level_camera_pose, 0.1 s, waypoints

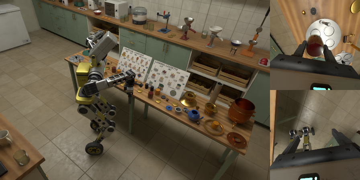R -2 895 1016, 0 100 0, 5 0 -100, 110. L -381 1011 2079, 0 100 0, -89 0 -46, 57. Base. Camera 1195, 3 63 78, 100 -5 0
R499724504500600500505500400110 L405753770500600500411500454057 B500500500

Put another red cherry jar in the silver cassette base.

L403765770500600500411500454047
